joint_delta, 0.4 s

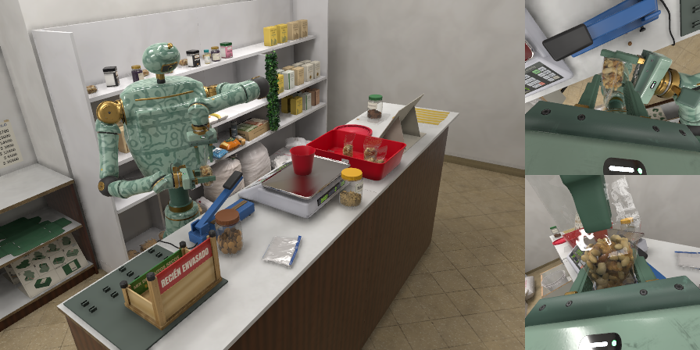R joints 21 16 -40 104 105 -51 -47, 384 88 209, 10 99 -4, 99 -10 1, 55. L joints 109 25 -100 108 136 -100 105, 384 69 281, 0 0 -100, -10 -99 0, 40. Torso joints 529. Base. Camera 1874 -260 942, -84 32 -44, 38 92 -5

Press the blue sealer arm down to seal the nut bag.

R503503497502494500510499 L584502523460623432499494
